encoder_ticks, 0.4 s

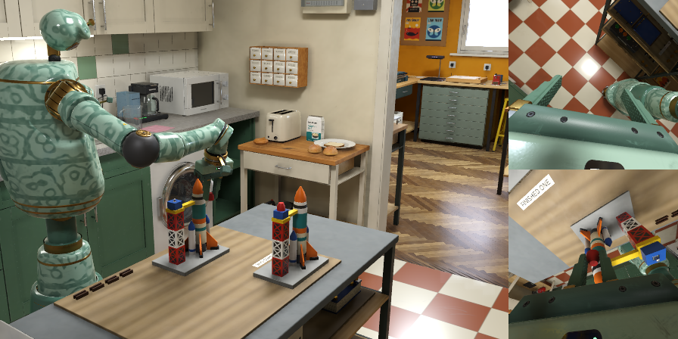R joints 52 65 -56 101 119 -102 -40, 414 -339 228, -5 24 -97, -98 -22 -1, 23. L joints -53 48 58 132 109 -88 0, 265 443 271, 43 -25 -87, -51 -86 0, 110. Torso joints 464. Base. Camera -153 -1830 759, 42 87 -27, 90 -43 0
2641,2790,1412,3203,3403,883,1595,23,1442,2599,2707,3550,3285,1049,2043,110,464,0,0,2048

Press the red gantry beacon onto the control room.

2637,2925,1428,3398,3497,859,1569,0,1442,2600,2707,3550,3285,1049,2044,110,464,0,0,2048
